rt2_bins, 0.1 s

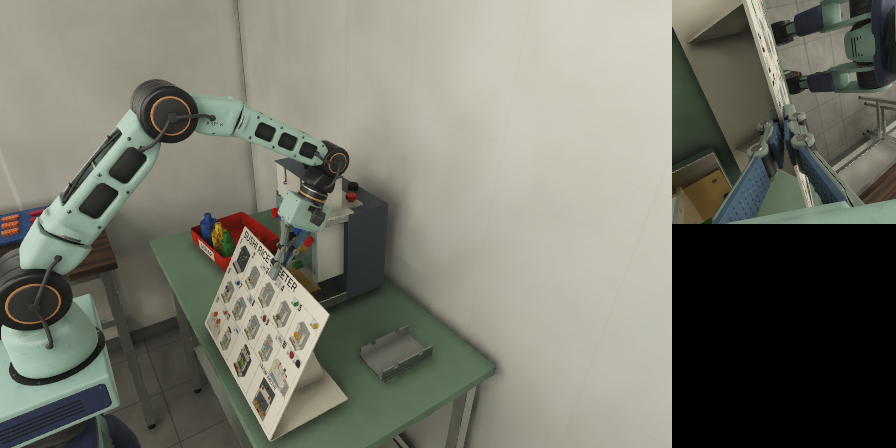R 468 7 273, -50 0 -87, -87 0 50, 2. Base. Camera 137 -758 841, 47 74 -48, 84 -54 0

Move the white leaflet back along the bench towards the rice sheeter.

0 128 137 124 128 128 128 255 128 128 128
